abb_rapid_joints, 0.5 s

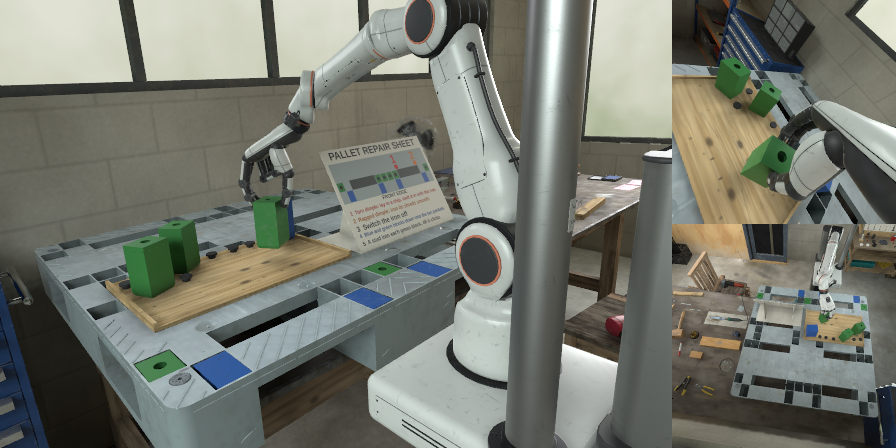R joints 9 15 92 18 55 -73, 696 3 1150, 2 -1 -100, 85 53 1, 54, tips 22 27 177, 34 102 178, 9 102 178, -14 58 82, -30 59 74. Torso joints 573. Base. Camera -249 589 1396, 73 -62 -28, -66 -75 -6
MoveAbsJ [9.1,15.1,92.2,18.2,54.5,-73.1], vmax, fine, tool0;
g_MoveTo 54.1;
Set_thumb [21.7,26.7,176.5];
Set_index [33.9,101.9,177.9];
Set_middle [9.3,102.3,178.0];
Set_ring [-13.8,58.2,81.7];
Set_little [-30.5,58.5,74.0];
Set_torso [572.7];
Set_base [0.0,0.0,0.0];

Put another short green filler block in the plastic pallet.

MoveAbsJ [16.5,11.1,97.8,19.0,73.2,-105.8], vmax, fine, tool0;
g_MoveTo 39.2;
Set_thumb [22.7,48.7,172.5];
Set_index [32.8,91.1,176.1];
Set_middle [8.2,91.3,175.0];
Set_ring [-14.8,60.2,79.7];
Set_little [-30.2,58.9,72.9];
Set_base [0.0,0.3,0.0];
